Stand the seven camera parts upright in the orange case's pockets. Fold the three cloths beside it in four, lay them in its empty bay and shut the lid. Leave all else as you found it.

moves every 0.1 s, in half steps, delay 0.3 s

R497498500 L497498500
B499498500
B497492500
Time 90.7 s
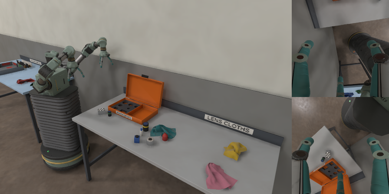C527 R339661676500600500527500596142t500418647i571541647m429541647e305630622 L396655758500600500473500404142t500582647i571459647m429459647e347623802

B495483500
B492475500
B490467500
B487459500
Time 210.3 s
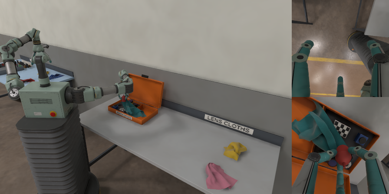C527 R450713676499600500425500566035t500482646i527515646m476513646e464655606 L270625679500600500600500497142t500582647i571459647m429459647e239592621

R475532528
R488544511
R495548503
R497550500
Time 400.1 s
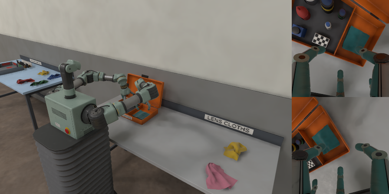C527 R500706614512597523480525405088t500448647i545526647m455526647e508635533 L464706642519597518593477528088t500552646i545474647m455474647e382645634

hold
hold
hold
B500497500
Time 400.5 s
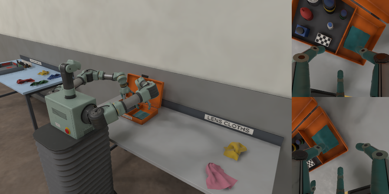C527 R500704614512597521480524405089t500448647i546526647m455526647e508634533 L463704643517597517593478528089t500553646i546474647m454474647e382643634

B500492500
B500486500
B499480499
B499475499
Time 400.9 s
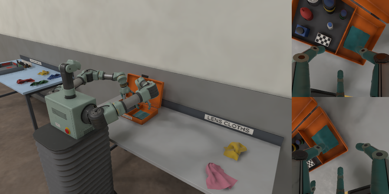C527 R501704613512597521480523405089t500448647i546526647m455526647e510634532 L463704642518597517593478528089t500553646i546474647m454474647e383643633

B499470499
B500465500
B500460500
B499455499
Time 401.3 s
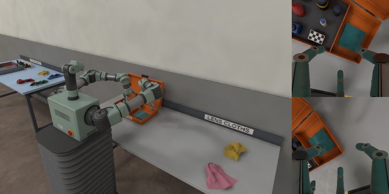C527 R509704606512597521480524405089t500448647i546526647m455526647e518634525 L472704635518597517593478528089t500553646i546474647m454474647e391643627

B499451499
B499447499
B499443499
B498440498
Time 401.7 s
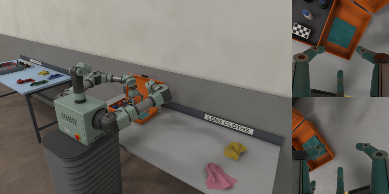C527 R524704595512597521479523405089t500448647i546526647m455526647e532634514 L487704624518597517593478528089t500553646i546474647m454474647e406643615

B499437498
B499435499
L500498497 B499432499
B498430498
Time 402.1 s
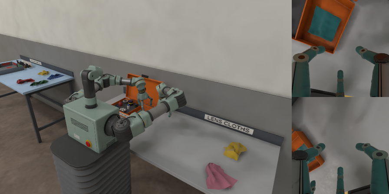C527 R545704579512597521479524405089t500448647i546526647m455526647e552634498 L507704608518597517594478528089t500553646i546474647m454474647e426643600

B498429498
B499429499
B499428499
B498428499
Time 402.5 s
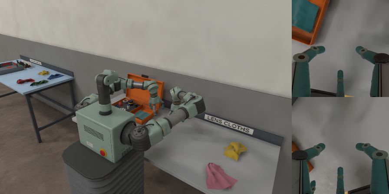C527 R568704560512597521479523405089t500448647i546526647m455526647e575634479 L531704589518597517594478527089t500553646i546474647m454474647e450643581

B498428498
B499429498
B499431499
B499433499
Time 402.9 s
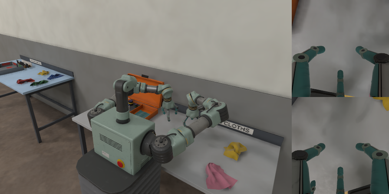C527 R593704540512597521478524405089t500448647i546526647m455526647e600634459 L556704570518597517594478527089t500553646i546474647m454474647e474643562

B498435499
B498437499
B499440499
B499443498
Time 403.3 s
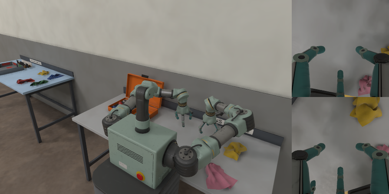C527 R613704524512597521478524405089t500448647i546526647m455526647e617634445 L576704554518597517594478526089t500553646i546474647m454474647e492643549

B499447498
B499451499
B499456500
B499461499
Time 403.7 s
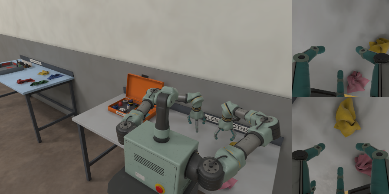C527 R633704507512597521477524405089t500448647i546526647m455526647e637634429 L596704537518597517594478526089t500553646i546474647m454474647e513643533

B500465499
B500470499
B499475500
B499481500
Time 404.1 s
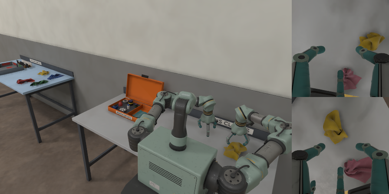C527 R648704495512597521477524406089t500448647i546526647m455526647e652634416 L611704526518597517594478526089t500553646i546474647m454474647e528643520

B500486500
B500492500
hold
hold
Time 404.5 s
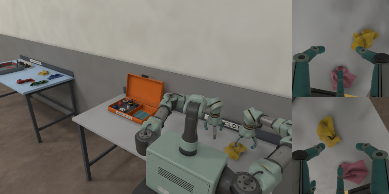C527 R656704489512597521477524406089t500448647i546526647m455526647e662634408 L619704519518597517594478526089t500553646i546474647m454474647e537643513

hold
hold
hold
R498500496500496500500t500501500i499499500m501499500 L498498493t500498500i499500500m502501500
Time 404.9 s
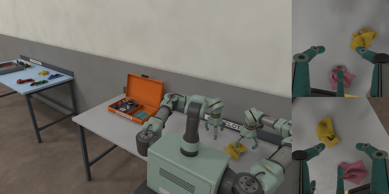C527 R656704489512597521477524405089t500448647i546526647m455526647e662634408 L619704519518597516594478526089t500553646i546474647m454474647e538643512

R495502493498492499500t500509500i491495500m508495500 L496500489500498500500t500490500i491505500m509505500
R490506490498486499500t500511500i490494500m510494500 L489504481499496502500t500488500i490506500m510506500
R486508486496478499500t500512500i490494500m510494500 L484506475499492502500t500488500i490506500m510506500
R482514481494470498500t500503499i497498499m503498499 L482510462496490502500t500497500i497502500m504502500
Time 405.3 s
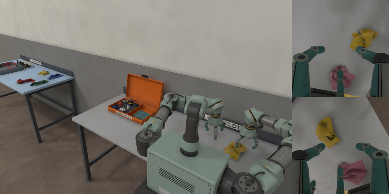C527 R656704489512597521478524405088t500448647i545526647m455526647e662634408 L619704518518597517594478526088t500552646i545474647m455474647e538643512

R479518475494462498500t500508498i489494498m511494498 L477514451495486503500t500492499i489506498m511506498
R476522473493456497500t500503499i498499499m503499499 L475520439495484503500t500498500i497501500m502501500
R474522472491454498500t500509498i491495498m510495498 L469522429493480505500t500492499i490506498m509506498
R474522472491452498500t500499501i502501501m498501501 L466524424493480505500t500501501i502499501m498499501
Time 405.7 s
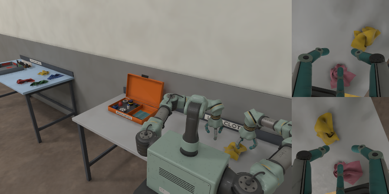C527 R654706486510597520492521403064t500460646i534520646m465520646e663634406 L617706514516597516593480531063t500540646i535480647m466480646e537644513

R474524472491452498500 L464526420493478505500
R474524472493452497500 L462526419493478505500
R474524472493452497500 L464526417493478505500t500502500
R474524472493454497500 L462526419491478505500m499499500
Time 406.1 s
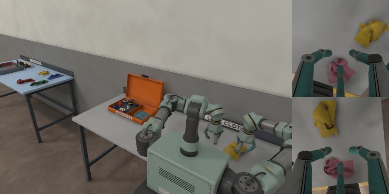C527 R650710482507598518514517403053t500465646i530517645m470517646e664635405 L613709504513598514590483540053t500535646i529483646m471483646e537645513

R474524472491454498500 L464526417491478505500
R474524472491452498500 L462528419491478505500
R473524473491452498500 L462526419492478507500
R474524472493452497500 L462528419492478507500
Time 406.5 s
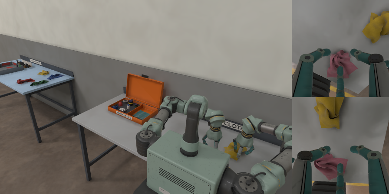C527 R646714478504599515542512410059t500462647i533519646m467519647e665636404 L607714490508599511584487552059t500538647i532481647m468481647e539649513

R473524473491452495500 L462526419492476507500
R474522472491452495500 L464526417493476505500
R473522473490452497500 L462526416493478505500
R474524472491454498500 L462526419493478505500
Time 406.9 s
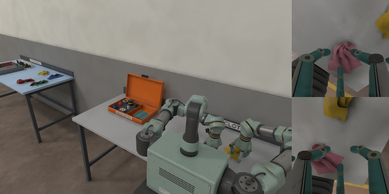C527 R643719473502599512564508423059t500462647i533519646m467519647e665637404 L601719477504600508578492563059t500538647i533481647m467481647e541653511

R473524473491454498500 L463526422492478504500
R473524473491454498500 L468524428492480504500
R473522473493454497500 L472522436493482505500
R476520476493458497500 L476516447495486503500
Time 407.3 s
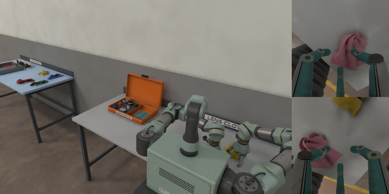C527 R639723469501600507581503442059t500462647i533519646m467519647e665638405 L596723464500600505569496572059t500538647i533481647m467481647e545659509

R479516478494464498500 L478512457495488503500
R484512485496474499500 L484508469
R489508488496482499500 L487506477499494502500
R492504494498490499500
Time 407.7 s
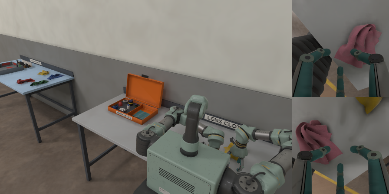C527 R635726465502600503592500462059t500462647i533519646m467519647e664638406 L592726456498600501563500578059t500538647i533481647m467481647e548664507

hold
R497498498
L497498498
hold
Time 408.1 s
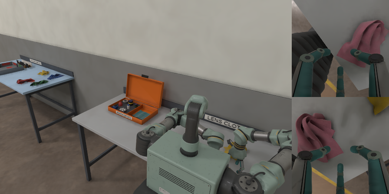C527 R634728464502600502595499469059t500462647i533519646m467519647e664639407 L591727453498600501561501579059t500538647i533481647m467481647e549666507

hold
R498508499502500501500 L498502499t500498499i497502499m503502499
R497518498503500502500 L498506499500502500500t500492498i490506497m509506497
R497536498507500503500 L498514499t500497499i496502499m503502499
R497548498509500505500 L498522499500504500500t500492499i490505498m509505498
R496556499511500506500 L498530499500506500500t500502502i504498502m497498502
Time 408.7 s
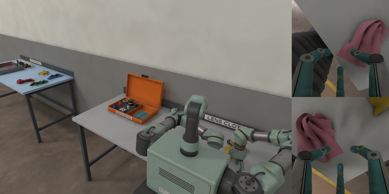C527 R634729464501600503595499470059t500462647i533519646m467519647e664640407 L591728453497600501561501579053t500536646i530483646m470483646e549666506

R496556499512498504500 L498534499500506500500t500502501
R496548499 L498536499500506500500
R497538498506500502500 L498534499
R498528499 L498532499i501499500
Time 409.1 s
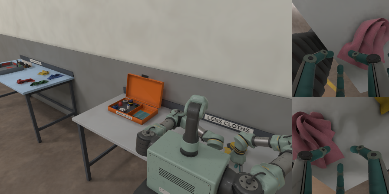C527 R634737464499600508595504470059t500462647i533519646m467519647e666646405 L591732453497600501563501578048t500533647i527484646m472484646e549669506

R498522499 L498530499
R500516497 L497530500
R503512493 L497528500
R507506488 L497524500
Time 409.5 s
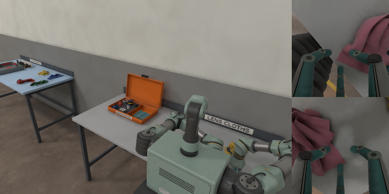C527 R634742464498599510595505470059t500462647i533519646m467519647e667650405 L591737452497600501564501577053t500535646i530483647m470483647e549671506

R511502483 L498518499
R512502482 L498514499
R512502482498500499500 L498512499
R507504488493500497500m498502501 L498512499
